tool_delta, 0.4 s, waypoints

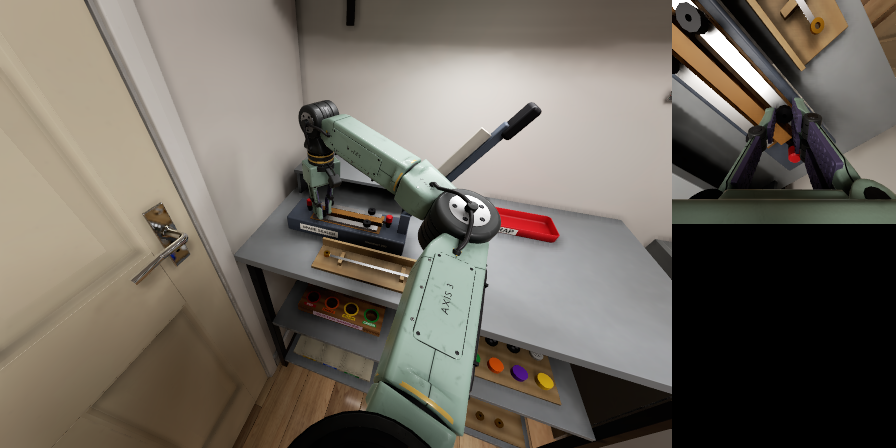R -37 417 565, 0 100 0, -88 0 -48, 20. Base. Head 13 40. Camera 508, 0 64 77, 100 0 0

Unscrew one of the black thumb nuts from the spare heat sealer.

R500500498500500500515
